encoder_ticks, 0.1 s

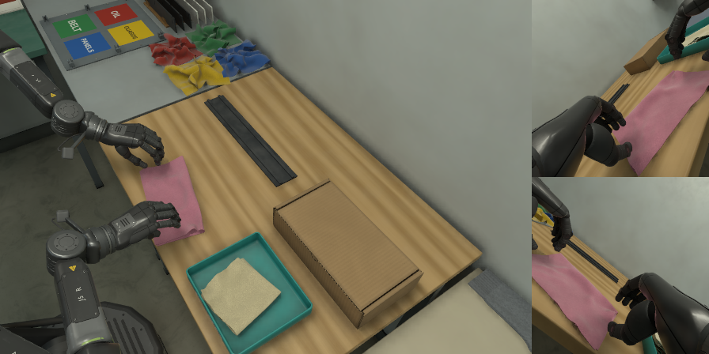R joints 34 40 -85 128 -33 -78 86, 387 -76 62, 55 8 -83, 83 11 55, 36, tips 15 21 124, 21 72 125, 4 73 125, -13 73 122, -27 75 110. L joints 75 56 -116 117 -18 -32 98, 442 133 51, 34 -22 -91, -75 51 -41, 29, tips 15 -25 124, 21 -68 126, 4 -69 125, -13 -69 122, -28 -71 109. Torso joints 367. Base. Camera 298 -649 841, 36 55 -76, 84 -54 0
2439,2503,1080,3501,1675,1156,3021,36,15,21,124,21,72,125,4,73,125,-13,73,122,-27,75,110,2904,2683,733,3384,1844,1682,3160,29,15,-25,124,21,-68,126,4,-69,125,-13,-69,122,-28,-71,109,367,0,0,2048

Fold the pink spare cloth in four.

2438,2503,1080,3501,1675,1155,3021,37,15,21,124,21,72,125,4,73,125,-13,73,122,-27,75,110,2942,2741,722,3403,1861,1746,3134,28,15,-24,124,21,-68,126,4,-69,125,-13,-69,122,-28,-72,109,367,0,0,2048
